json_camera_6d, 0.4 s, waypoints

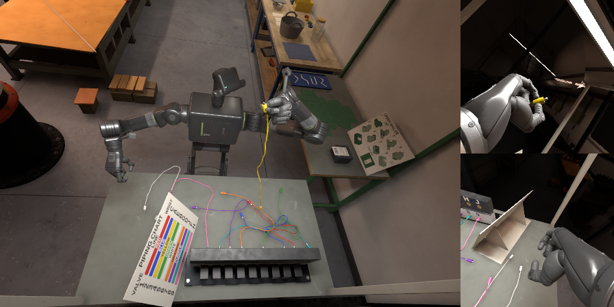R -450 97 945, 21 60 77, -16 80 -58, 14, tips 18 26 106, 17 68 108, 6 44 74, -10 40 66, -22 40 59. L 103 -133 657, -86 28 -44, -52 -43 74, 2, tips 18 -34 106, 20 -57 109, 7 -45 62, -10 -43 56, -22 -42 51. Base. Camera 2057, 15 -56 -81
{"right": {"position": [-0.450, 0.097, 0.945], "rotation": [0.966, 0.002, -0.258, -0.156, 0.800, -0.579], "gripper": 0.014, "thumb": [0.018, 0.026, 0.106], "index": [0.017, 0.068, 0.108], "middle": [0.006, 0.044, 0.074], "ring": [-0.010, 0.040, 0.066], "little": [-0.022, 0.040, 0.059]}, "left": {"position": [0.103, -0.133, 0.657], "rotation": [-0.017, -0.858, -0.513, -0.517, -0.431, 0.739], "gripper": 0.002, "thumb": [0.018, -0.034, 0.106], "index": [0.020, -0.057, 0.109], "middle": [0.007, -0.045, 0.062], "ring": [-0.010, -0.043, 0.056], "little": [-0.022, -0.042, 0.051]}, "base": [0.000, 0.000, 0.000]}

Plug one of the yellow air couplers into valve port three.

{"right": {"position": [-0.451, 0.097, 0.945], "rotation": [0.966, 0.000, -0.260, -0.156, 0.799, -0.580], "gripper": 0.015, "thumb": [0.017, 0.026, 0.107], "index": [0.017, 0.068, 0.108], "middle": [0.006, 0.044, 0.074], "ring": [-0.010, 0.040, 0.066], "little": [-0.021, 0.040, 0.059]}, "left": {"position": [0.102, -0.134, 0.657], "rotation": [-0.020, -0.859, -0.512, -0.517, -0.430, 0.741], "gripper": 0.000, "thumb": [0.019, -0.040, 0.103], "index": [0.020, -0.049, 0.104], "middle": [0.007, -0.045, 0.062], "ring": [-0.010, -0.043, 0.056], "little": [-0.022, -0.042, 0.051]}, "base": [0.004, 0.036, 0.031]}
